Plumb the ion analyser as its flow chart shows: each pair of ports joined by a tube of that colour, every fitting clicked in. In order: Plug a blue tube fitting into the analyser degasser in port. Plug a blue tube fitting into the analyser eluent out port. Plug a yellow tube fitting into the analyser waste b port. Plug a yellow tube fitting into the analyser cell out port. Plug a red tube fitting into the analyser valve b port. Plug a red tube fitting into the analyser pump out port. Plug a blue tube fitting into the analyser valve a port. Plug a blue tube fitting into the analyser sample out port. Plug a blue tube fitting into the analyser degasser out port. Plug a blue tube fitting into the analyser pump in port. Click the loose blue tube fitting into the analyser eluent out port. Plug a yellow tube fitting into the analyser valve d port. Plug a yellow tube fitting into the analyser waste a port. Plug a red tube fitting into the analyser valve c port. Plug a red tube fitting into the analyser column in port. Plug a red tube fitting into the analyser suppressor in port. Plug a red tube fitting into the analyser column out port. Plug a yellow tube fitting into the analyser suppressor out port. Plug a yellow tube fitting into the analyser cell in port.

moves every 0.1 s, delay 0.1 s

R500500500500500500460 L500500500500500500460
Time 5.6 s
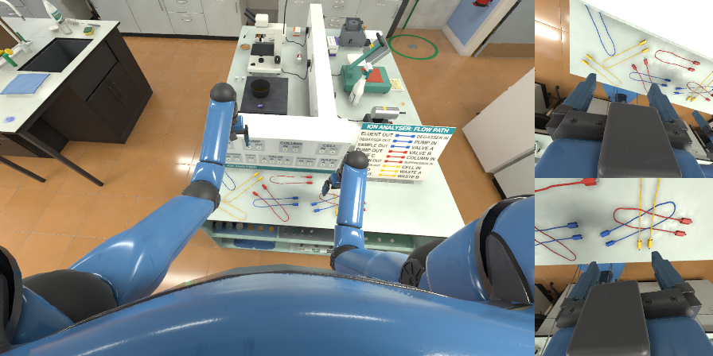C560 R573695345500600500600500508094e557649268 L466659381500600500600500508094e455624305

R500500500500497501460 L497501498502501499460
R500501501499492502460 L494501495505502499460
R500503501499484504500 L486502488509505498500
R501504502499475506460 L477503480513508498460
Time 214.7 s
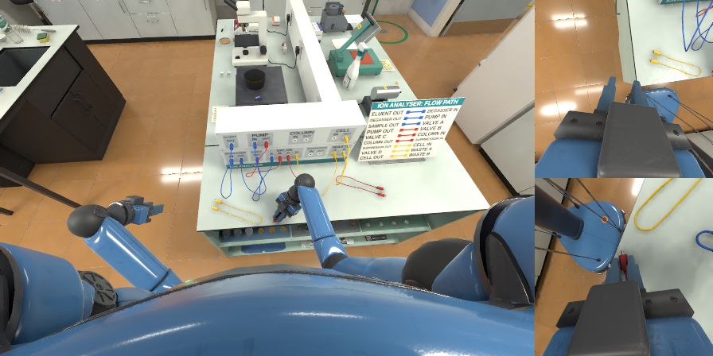C560 R510713321458586470441500581015e550650261 L403662315511587549598500478029e448651238

R500479500
R500493499
hold
hold
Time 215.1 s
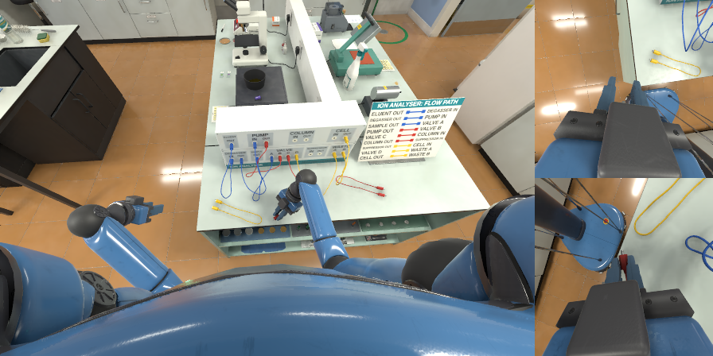C560 R510706321458586470441500581015e550651261 L403662315511587549598500478029e448651239

R502497505500504498500
R504493511501510495500
R506488519501519492500
R509484525501527489500
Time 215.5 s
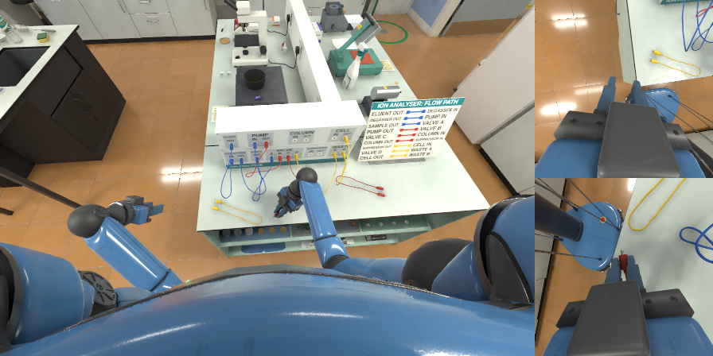C560 R512703326460589477455503589015e550650261 L403662315511587549598500478029e448651238

R511481529502531489500
R512480530503532490500
R512479531503533492500
R511479532503535494500
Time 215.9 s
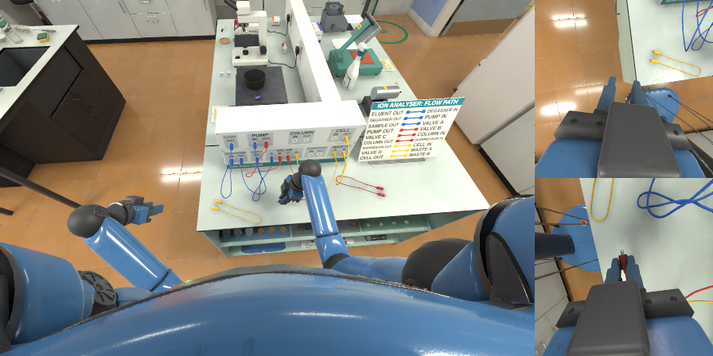C560 R516696337467594495496504600015e550650262 L403662315511587549598500478029e448651238

R511479531503535495500
R512478531504535497500
R512478531505534498500
R512478531506534500500
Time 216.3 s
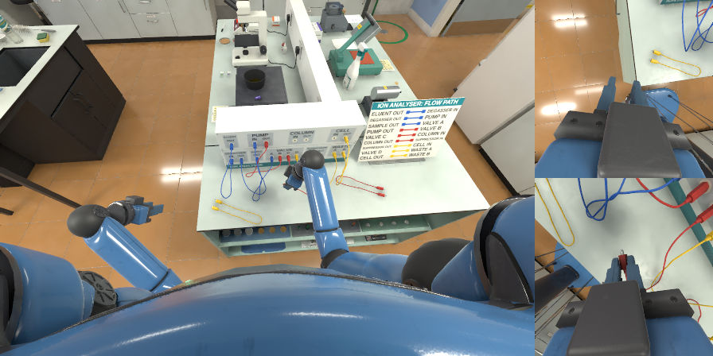C560 R521686351476596516548498588015e550650265 L403662315511587549598500478029e448651238

R511477532506535502500
R511477533507535503500
R511477535508534505500
R511478536508532506500
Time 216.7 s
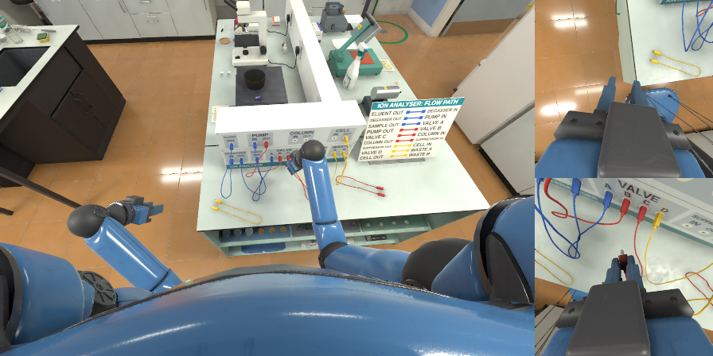C560 R526676366486593535586493551015e549649270 L403662315511587549598500478029e448651238

R510479538508529507500
R507482537508524506500
R504488528505515504500
R502494518503508502500
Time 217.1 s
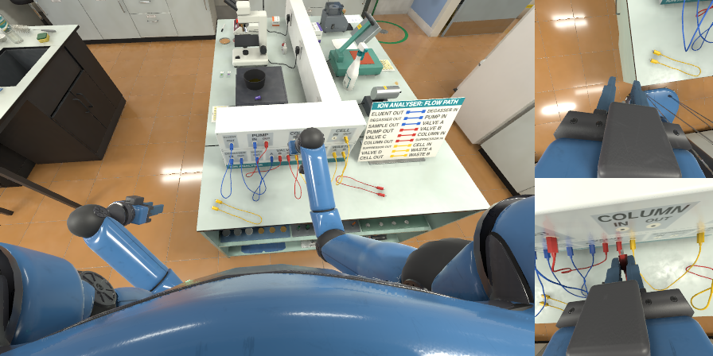C560 R530667383495587550599499511015e547646280 L403662315511587549598500478029e448651238

R501498508
hold
hold
hold
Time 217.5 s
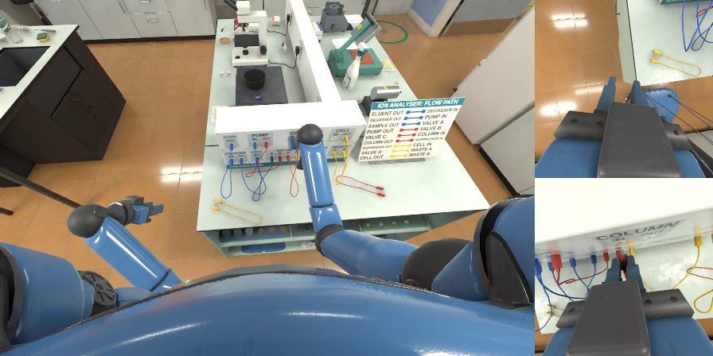C560 R530667385497586551600499508015e546645282 L403662315511587549598500478029e448651238

hold
R499499506500500501500
R499499511
R499500512501500501500
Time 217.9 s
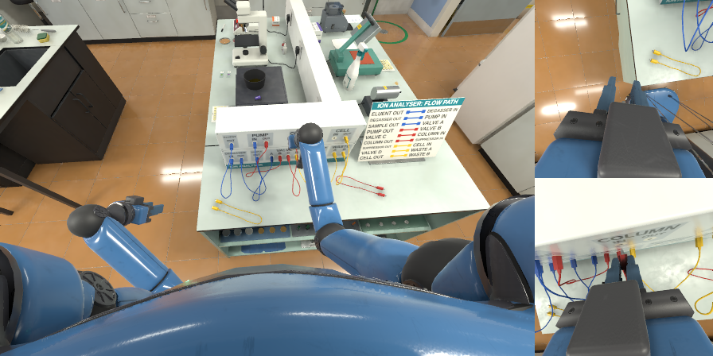C560 R530667387496586551600500508015e546645283 L403662315511587549598500478029e448651238

R499500512503500501500
R499500514505500500500
R499500517506500500500
R499500516503500500500
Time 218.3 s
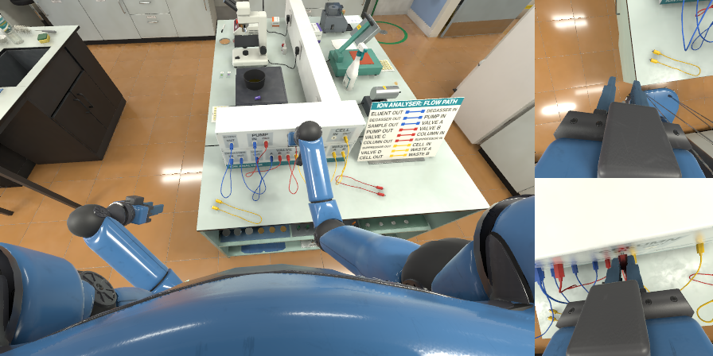C560 R530667392496584554600500508015e546644286 L403662315511586549598500478029e447651240

R499499510499500500500
R500499505499500500500
R500499499500500500500
R500499498
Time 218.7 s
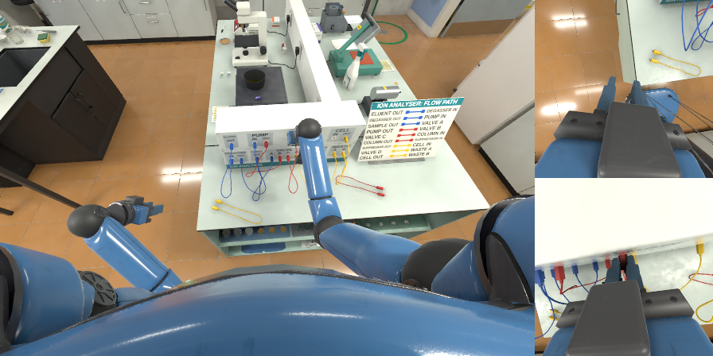C560 R530667391496586551600500508015e546643287 L403662315511587549598500478029e448651239

hold
hold
R500499499500500500514
hold
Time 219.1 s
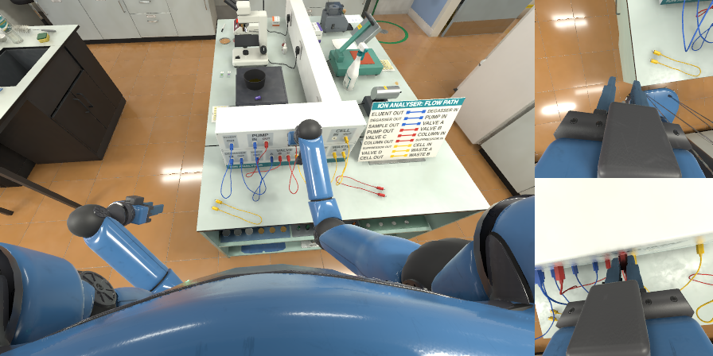C560 R530667391496586552600500507015e546643286 L403662315511587549598500478029e448651238

hold
hold
hold
hold
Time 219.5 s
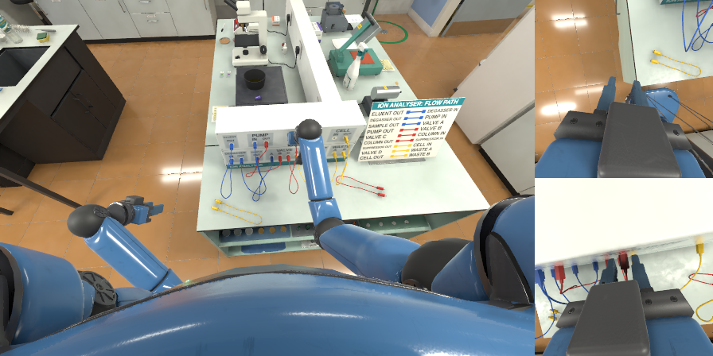C560 R530667390496586551600500507029e546643286 L403662315511587549598500478029e448651238

R500498499
R500490494
R503482488499501500500
R516481482497508502500
